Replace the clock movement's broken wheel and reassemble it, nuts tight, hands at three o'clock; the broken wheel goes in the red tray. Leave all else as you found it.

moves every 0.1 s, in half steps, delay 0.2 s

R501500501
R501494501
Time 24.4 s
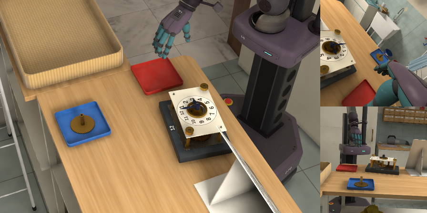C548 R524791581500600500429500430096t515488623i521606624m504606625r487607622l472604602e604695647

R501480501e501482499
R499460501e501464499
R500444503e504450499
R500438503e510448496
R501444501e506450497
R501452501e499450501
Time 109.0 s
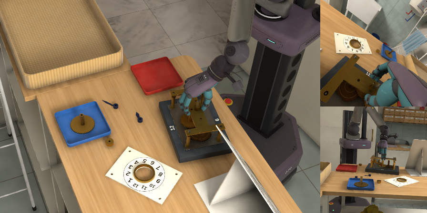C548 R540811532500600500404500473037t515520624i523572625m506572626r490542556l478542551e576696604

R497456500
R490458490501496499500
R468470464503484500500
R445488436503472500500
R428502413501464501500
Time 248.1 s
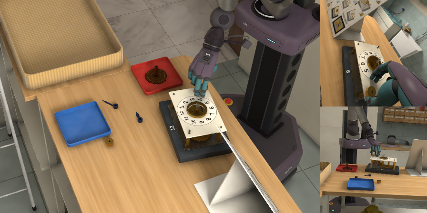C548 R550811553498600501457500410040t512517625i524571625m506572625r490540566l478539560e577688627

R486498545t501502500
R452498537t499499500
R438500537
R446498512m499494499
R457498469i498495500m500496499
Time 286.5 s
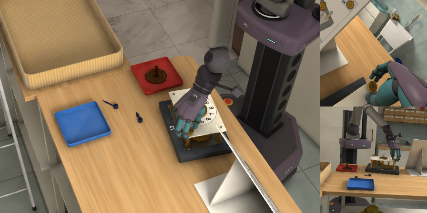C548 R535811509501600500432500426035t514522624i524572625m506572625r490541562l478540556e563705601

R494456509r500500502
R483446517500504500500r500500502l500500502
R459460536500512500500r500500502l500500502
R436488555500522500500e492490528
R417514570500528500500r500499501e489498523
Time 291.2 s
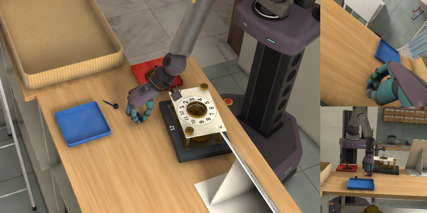C548 R497835541500600500406500466009t515533624i524557626m506557625r490540561l479540555e554715599

R517436500r500501497l500500498
R534416497499502501500e526448536
R551398491497504500500t501518494i498490496l500500498e539438541
R562394491500506500500e547438540
R579400488r499501499l500501499
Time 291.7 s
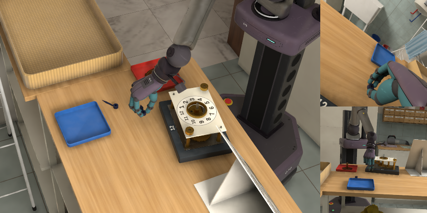C548 R503819540499600499405499468009t515533624i524557625m506557625r490541557l479540552e559706605

R593414485501504499500
R607430482501506499500
R614442480r500502499l500501499
R619454482500506500500
R617466480
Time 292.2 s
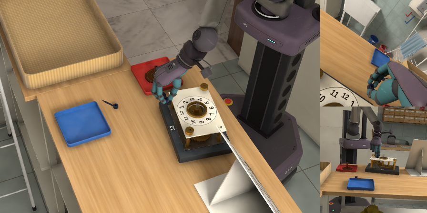C548 R522803536500600500404500471009t515533624i524556625m506557625r490542556l478541551e573694610

R599486485500504500500
R573504488501504499500e517496488
R541510495
hold
hold
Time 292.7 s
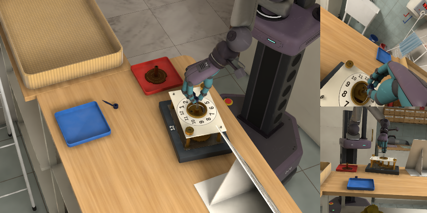C548 R541800532500600500403500474009t515533624i524556625m506557625r490543556l478542550e581691608

hold
hold
R499504504500490503500
R499506504500482506500
R500506506501484504500
hold
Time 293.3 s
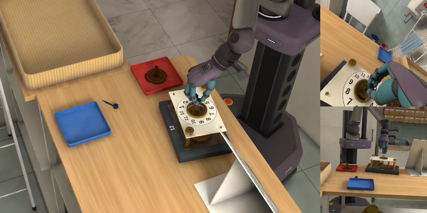C548 R542802533498600501405498468009t515533624i524556625m506557625r490543556l478542550e581691609

hold
hold
R500500503499500501500
R500500503500498503500
R500502503501498504500
R500506503
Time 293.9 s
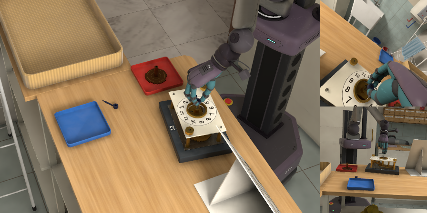C548 R542802533497600501406497466009t515533624i524556625m506557625r490543556l478542550e581691609

R499512504
R499514504
R499514504
R500512503
R500512503t500518494m500491495
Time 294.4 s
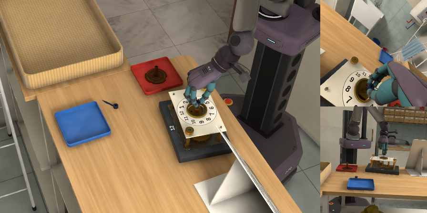C548 R541804533496600502406496466009t515533624i524556625m506557625r490543556l478542550e581692607

R500512503
R500512503
R500512503
R500514503
R500512503
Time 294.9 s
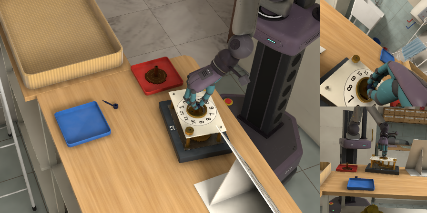C548 R542807533496600502406496466009t514533624i524556625m506557625r490543556l478542550e580693605

hold
hold
Rt501515495i498492497m500492496
Rt500506499i499497499m500496499
Rt500499500i500501500m500501500
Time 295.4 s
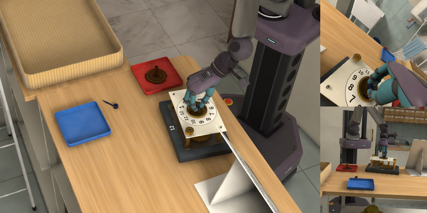C548 R542809533496600502406496466009t514533624i524556625m506557625r490543556l478542550e580694604

Rt500497500i500503500m500503500
Rt500496500i500504500m500505500
R500500503t501492500i500511500m500511500r500498504l500499503
Rt501495500i499510500m500509500r500499503
Rt501498500i499506500m500505500r500498507l501498506
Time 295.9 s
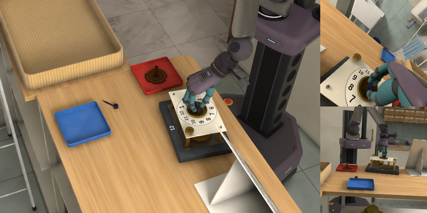C548 R541809533496600502406496466021t514527625i525562625m506563625r490543557l478542551e580694604

Rr500500504l500499503
Rr500500504
Rr500500502l500500502
R500486503r500500502
R500472503
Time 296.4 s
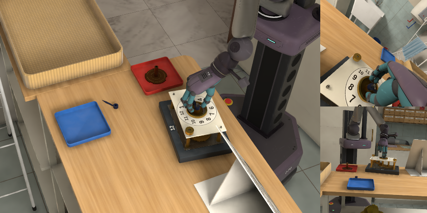C548 R541809533496600502406496466029t515525625i524568625m506569625r490541564l478540556e580694604

R500448503r500499501l501500501
R497432503r500499501l501500501
R470440513497510500500
R435464523499522499500l500499501e486498520
R404496535499534499500e466514500
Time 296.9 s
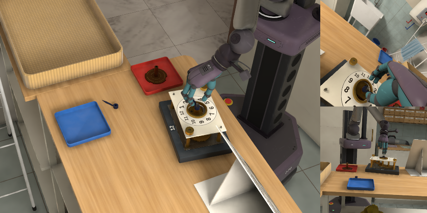C548 R539798534495600501405496469029t515525625i524568625m506568625r490540566l479540559e583690610

R392518539499538499500
R390532541499540499500
R390538541499540499500
R392546539499540499500
R394552539497540500500
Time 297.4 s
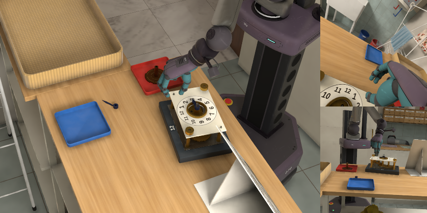C548 R518802541497600501400497494029t515525625i524568625m506568625r490540566l478539559e574695608

R400558537497540500500e439558471
R400560537497542500500
R400562537499542499500
R400562537499540499500
R403562537499540499500
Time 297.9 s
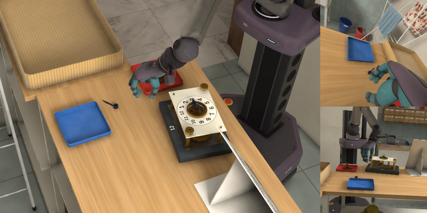C548 R495815548499600501403499525029t515525625i524568625m506568625r490540566l478539559e561707601

R406560534500538500500
R425556528499532501500
R447552520499520501500
R473538513499510501500e474540495
R489520506500504500500
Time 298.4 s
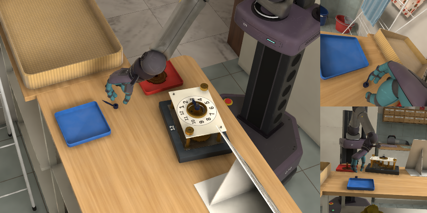C548 R476828555500600500413500549029t515525625i524568625m506568625r490540566l478539559e550723597

R499504501
hold
hold
hold
R501508501
R501518501499502501500
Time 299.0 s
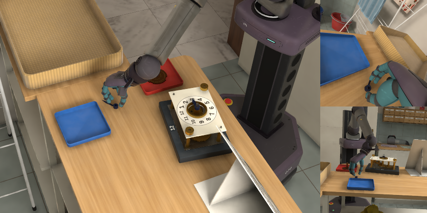C548 R475831555500600500414500551029t515525625i524568625m506568625r490540566l478539559e548726597

R501524501
R501522501500502500500
R501514501500502500500
hold
hold
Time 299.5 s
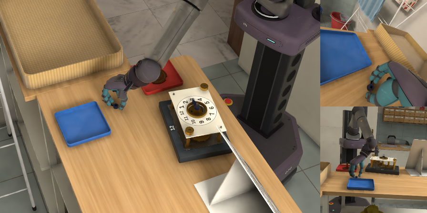C548 R475835555500600500415500552029t515525625i524568625m506568625r490540566l478539559e547729595

Rt500501500
hold
Rt500507500i500495500m500495500
hold
Rt500507500i500495500m500495500
Rt500507499i500495500m500495500
Rt500507499i500495500m500495500
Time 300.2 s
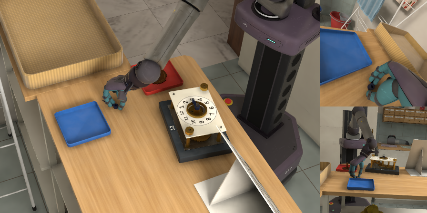C548 R475835555500600500415500552018t515530625i524563625m506564625r490540566l478539559e547729595

Ri500495500m500494500
Rt500500499i500494500m500500499
Rt500506498i499498499m500497498
Rt501513496i499496498m499495497r500500498l501501498
Rt502518495i499495497m499492497r500500497
